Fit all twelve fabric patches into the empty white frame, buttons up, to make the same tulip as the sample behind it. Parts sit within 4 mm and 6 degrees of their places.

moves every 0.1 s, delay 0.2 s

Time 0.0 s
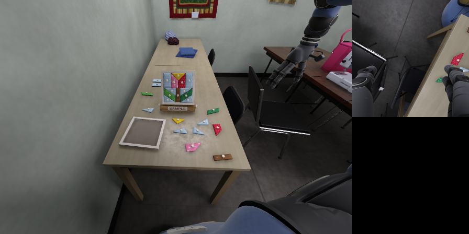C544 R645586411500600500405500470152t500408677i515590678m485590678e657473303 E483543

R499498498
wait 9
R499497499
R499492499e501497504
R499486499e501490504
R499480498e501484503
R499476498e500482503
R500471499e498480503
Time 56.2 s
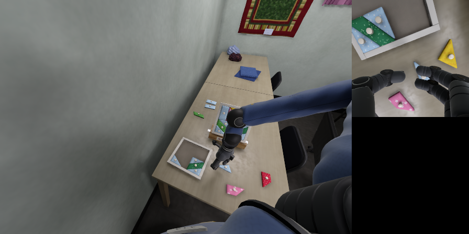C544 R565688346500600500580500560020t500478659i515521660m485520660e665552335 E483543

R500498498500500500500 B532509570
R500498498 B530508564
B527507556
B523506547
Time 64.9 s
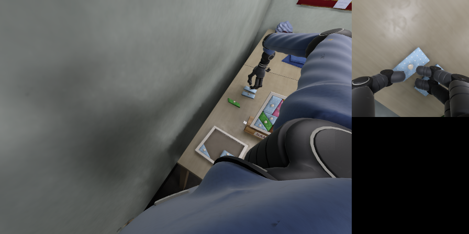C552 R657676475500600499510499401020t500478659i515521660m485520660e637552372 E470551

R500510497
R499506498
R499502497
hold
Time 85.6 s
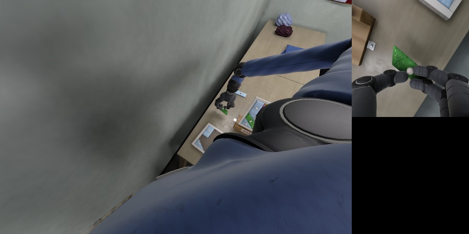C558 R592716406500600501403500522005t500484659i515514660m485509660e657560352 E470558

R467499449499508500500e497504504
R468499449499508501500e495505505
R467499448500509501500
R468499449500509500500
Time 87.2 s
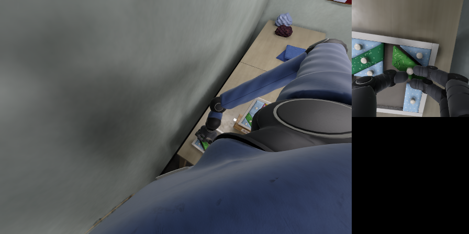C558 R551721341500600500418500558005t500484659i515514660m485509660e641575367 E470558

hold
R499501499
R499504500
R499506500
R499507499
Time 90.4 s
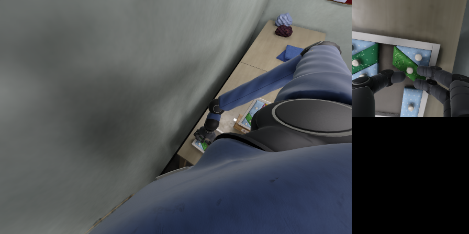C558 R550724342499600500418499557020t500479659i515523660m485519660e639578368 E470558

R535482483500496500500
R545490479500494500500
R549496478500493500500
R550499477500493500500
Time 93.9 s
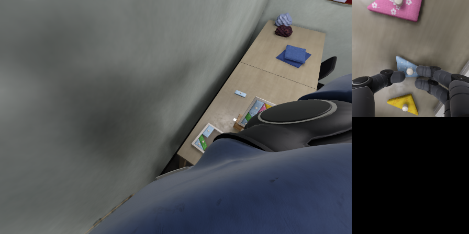C558 R617729313499600500404499529020t500478658i515521660m485520660e672546329 E470558

Rm500495500
Rt500503500i500495500m500495500
Rt500503500i500495500m500495500
Ri500495500m500495500
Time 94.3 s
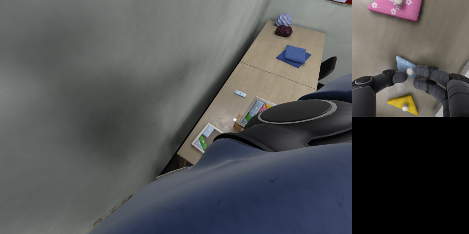C558 R617729313499600500404499529011t500483658i515516660m485516660e672546329 E470558

Rt500498500i500501500m500495500
Ri500501500m500495500
Rt500499500i500499500m500499500
Rt500503499i500497499
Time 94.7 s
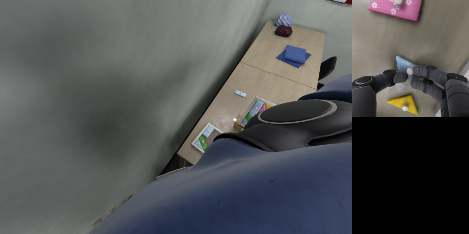C558 R617729313499600500404499529007t500483658i515514660m485510660e673546329 E470558

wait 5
R500500499
hold
hold
R500495499
R499488499
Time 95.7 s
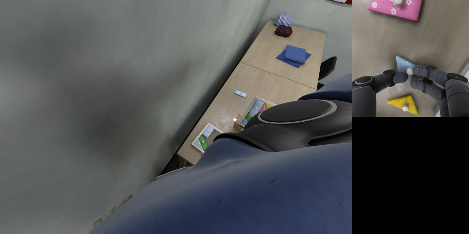C558 R617729313499600500404499529006t500484658i515514660m485510660e673546329 E470558

R496479501
R490472503500501500500
R477474511500504500500
R463481518500507500500
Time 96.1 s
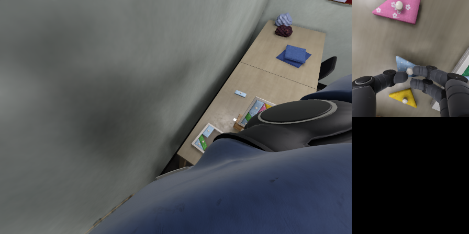C558 R616723314499600500404499530006t500484658i515514660m485510660e674542326 E470558

R455490523500510500500
R453496526500513500500
R452499526499514499500
R452500526499513499500
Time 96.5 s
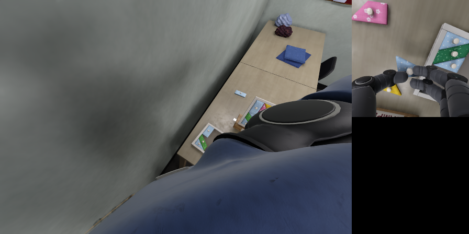C558 R600716322499600501409499541006t500484658i515514660m485510660e674542327 E470558

R451500525500513499500
R452499524500513500500
R453499524500513500500
R455500523500513499500e473528534
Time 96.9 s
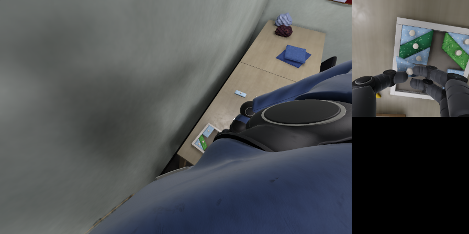C558 R579716334499600500420500559006t500484658i515514660m485510660e666556340 E470558

R461504519500511499500e472524532
R470508515501509500500
R483510507501506500500
R495508501500503500500
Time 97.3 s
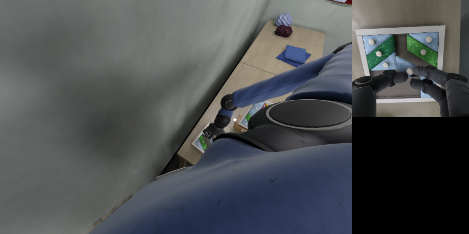C558 R561717343499600500432500573006t500484658i515514660m485510660e654569355 E470558

R499504499500501500500
hold
R500499499
hold
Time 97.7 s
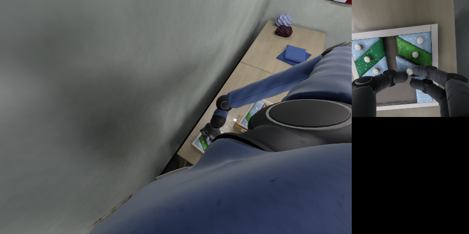C558 R558721345500600500435500576006t500484658i515514660m485510660e650574359 E470558

hold
R500501499
R500504498
R500506498500499500500
R500507499
R499507500
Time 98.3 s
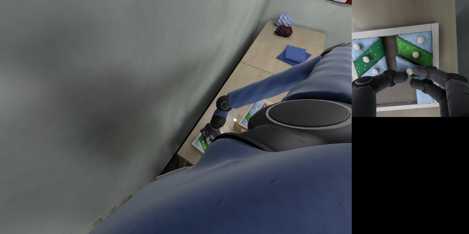C558 R559722345500600500435500576006t500484658i515514660m485510660e650574359 E470558

R499507499
R499505499
R499503499
R498501500
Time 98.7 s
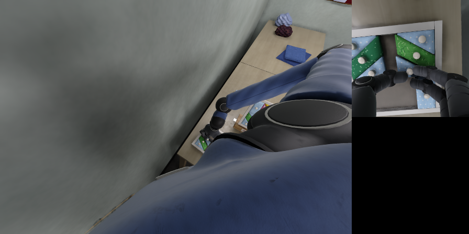C558 R559726345500600500434500575006t500484658i515514660m485510660e649576359 E470558

R498500501
R498499501
hold
hold
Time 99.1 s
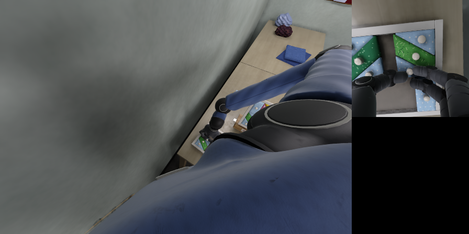C558 R558727345500600500434500575005t500484658i515513660m485510660e648577360 E470558

hold
Rt500501500i500499500
Rt500499500i500499500
Rt500498500i500502500m500502500
Rt500497500i500503500m500503500
Rt500496500i500504500m500504500
hold
Ri500503500
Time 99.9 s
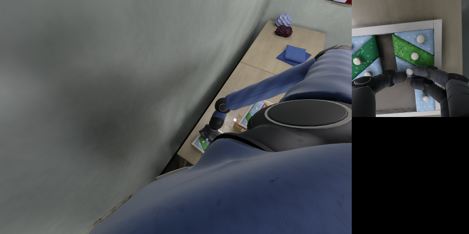C558 R558727345500600500434500575009t500482658i515515660m485511659e648577360 E470558

Rt500498500i500503500
Rt500499500m500501500
Ri500501500
hold
Rt500501500i500499500
hold
R499496498t500498500i500502500m500506500
R499491498
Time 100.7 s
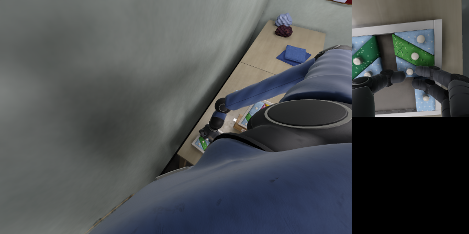C558 R558727345500600500434500575015t500479658i515519659m485514659e648577360 E470558

R502483503t500499501i500502501m500505501
R506474509m500503501
R513475520500498500500
R524484536500496500500
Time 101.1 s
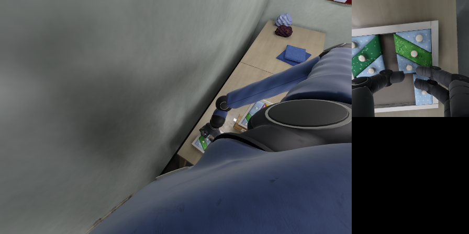C558 R559722347500600500434500575020t500477658i515520660m485519660e650575359 E470558

R531492546500494500500
R532496550500493500500
R532498551500493500500
R533498551501493500500
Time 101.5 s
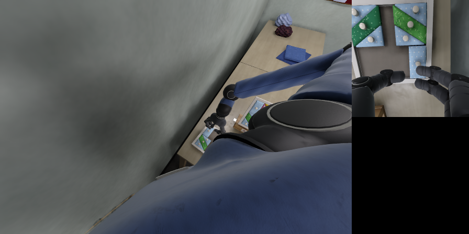C558 R569716364499600500429500570020t500478659i515521660m485520660e657565353 E470558

R534498549501493500500
R535498549501493499500
R535498549500493499500
R534498549500494500500
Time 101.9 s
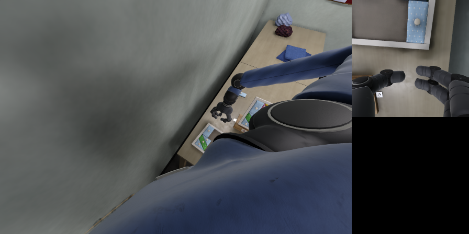C558 R584716387499600500422499562020t500478659i515521660m485520660e660560348 E470558

R534499549501494500500
R534498549501493499500
R534498548501493499500e492503511
R534498548501493500500e490502513
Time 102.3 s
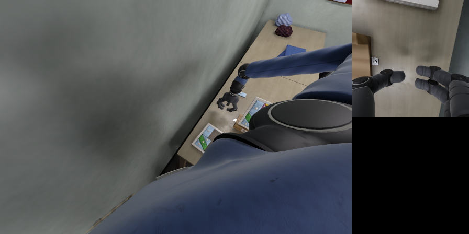C558 R600716409499600499415500553020t500478659i515521660m485520660e660560349 E470558

R538497551501492500500e487506516
R538497549501493499500
R538499545501493499500
R539498543501493499500
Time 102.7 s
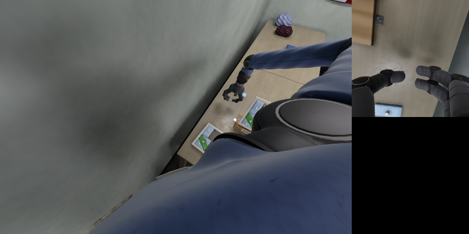C558 R616716431499600499410499543020t500478659i515521660m485520660e656561353 E470558

R542498540501494499500
R544498538501494499500
R542498532501494499500
R535499526501495499500
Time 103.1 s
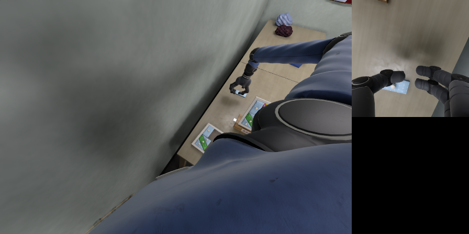C558 R634716451498600499406499534020t500478659i515521660m485520660e649565360 E470558

R526500518501496498500
R516500510501497498500
R508500504
hold
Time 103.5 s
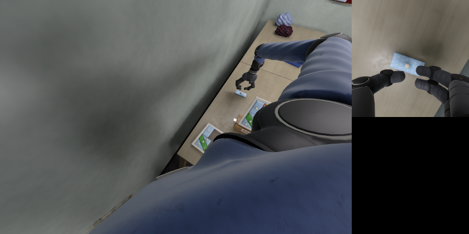C558 R648716462499600499404499527020t500478659i515521660m485520660e641571367 E470558

hold
hold
hold
hold
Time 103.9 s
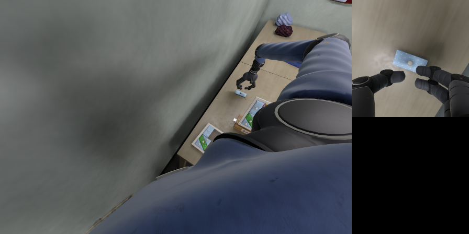C558 R650717463500600500403500526020t500478659i515521660m485520660e640572368 E470558

hold
R499497497
hold
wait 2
R500498498500502500500
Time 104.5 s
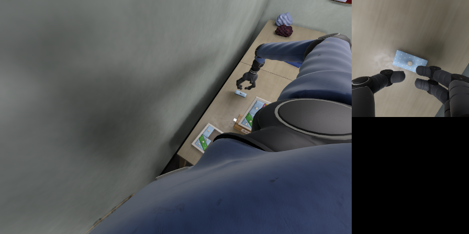C558 R650716463500600500403500526020t500478659i515521660m485520660e640571368 E470558

R500497498500505500500
R500497497500508500500e493503504
R500497496500509500500
R500497497500508500500
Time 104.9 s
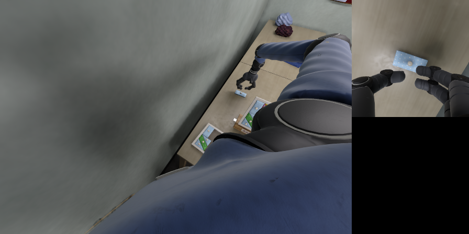C558 R650716463500600500404500530020t500478659i515521660m485520660e641571368 E470558

R500499497500506500500
hold
hold
hold
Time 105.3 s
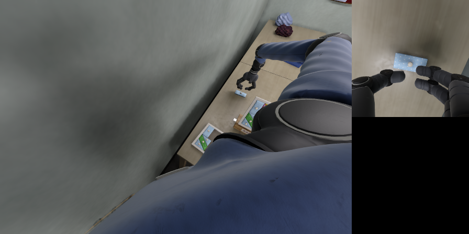C558 R650716462500600500409500541020t500478659i515521660m485520660e641571368 E470558

R499502499
R500508499
R500514498
R499516499
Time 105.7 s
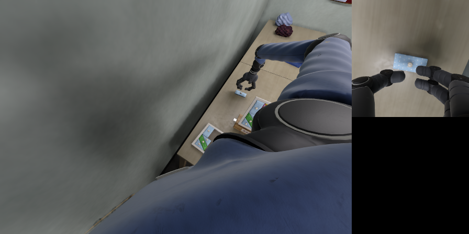C558 R650718462500600499409500541020t500478659i515521660m485520660e641571368 E470558

R499516499
R500515498
R499511498501500500500
R500507498
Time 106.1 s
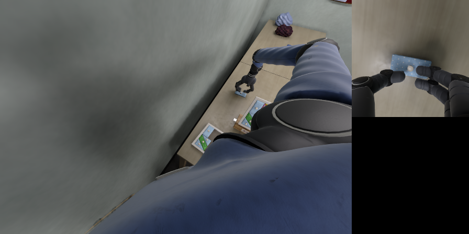C558 R650726462499600499409500541020t500478659i515521660m485520660e637576370 E470558

R500502498
hold
hold
Rt500505500i500496500m500496500
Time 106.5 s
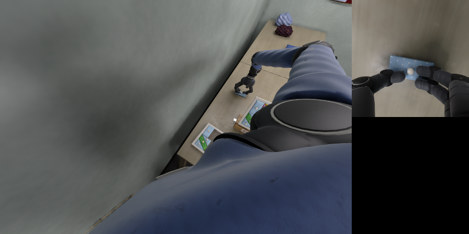C558 R650729462499600500409500541020t500478659i515521660m485520660e635579371 E470558

Ri500495500m500495500
Rt500505500i500495500m500495500
Rt500504500i500495500m500495500
Ri500495500m500495500
Rt500503500i500499500m500495500
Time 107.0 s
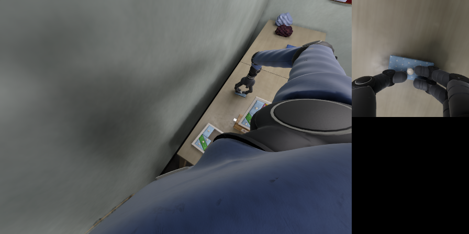C558 R650729462499600500409500541011t500483659i515516660m485516660e635579371 E470558

R499499498t500498500m500495500
Rm500495500
Rt500500499i500498500m500500499
Rt500503499i500498499
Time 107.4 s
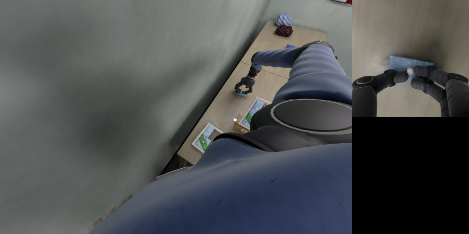C558 R650729462499600500409500541006t500484659i515515660m485511660e635579371 E470558

Rt500503499m500501499
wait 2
R499493498
R499485497
R496474494
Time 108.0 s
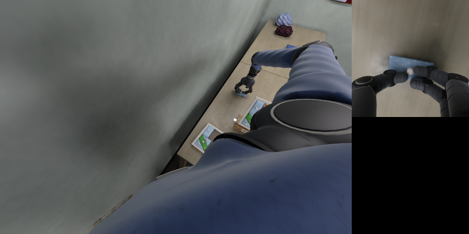C558 R650729462499600500409500541006t500484658i515515660m485510659e635579371 E470558

R490468489500499500500
R476473476500494500500
R462482464500489500500
R456492458499486500500e516484485
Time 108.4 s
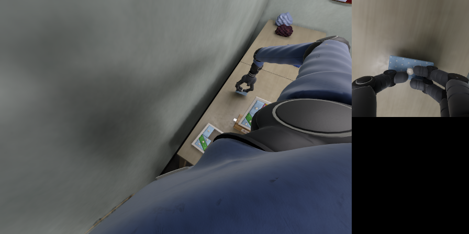C558 R648720460500600500409500540006t500484658i515515660m485510659e642572366 E470558

R454497457499484501500
R453499458499483501500
R454500457499483501500
R454499457499482501500
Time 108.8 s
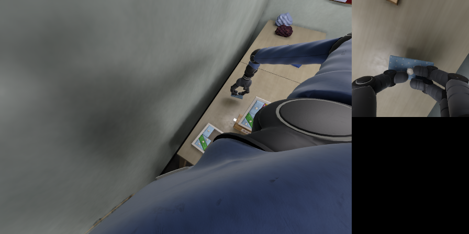C558 R629715443500600501402500521006t500484658i515515660m485510659e653563357 E470558

R454499456499483501500
R455500455499483501500
R456500453499483501500
R461499451499483501500
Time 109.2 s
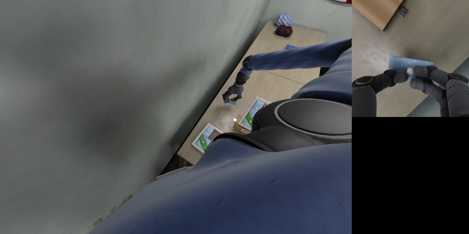C558 R609715425500600500400500495006t500484658i515515660m485510659e657560352 E470558

R466499448499483500500
R472499444500483500500
R478499441499483501500
R484498438499483501500
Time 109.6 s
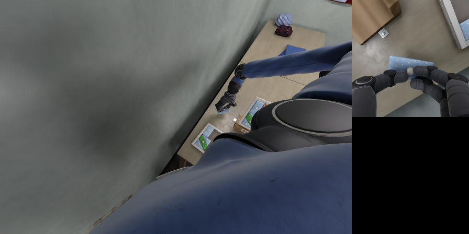C558 R592716403500600500405500468005t500484658i515515660m485510659e659560350 E470558

R489499438499483501500
R493499437499483501500
R496499437500483501500
R501499438500484500500
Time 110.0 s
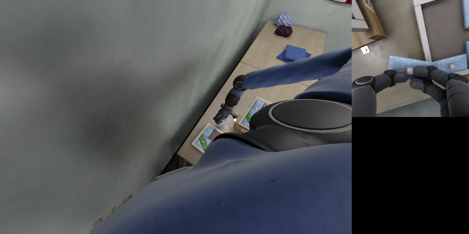C558 R585716377500600500417500444005t500484658i515515660m485510659e662558346 E470558

R506499440499485500500
R508502451499486501500
R510507462500489501500
R507510478500493500500
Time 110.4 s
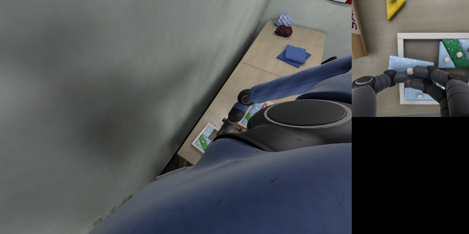C558 R585716349501600500434500425005t500484658i515515660m485510659e666555341 E470558

R502510492499495500500
R500506498
hold
hold
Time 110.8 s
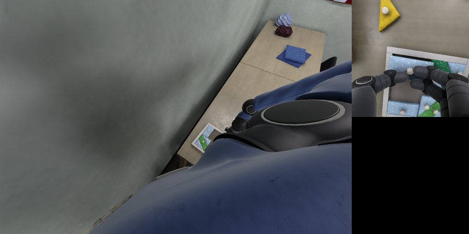C558 R588720339500600500444500417005t500484658i515515660m485510659e667555340 E470558

hold
hold
hold
R499499500
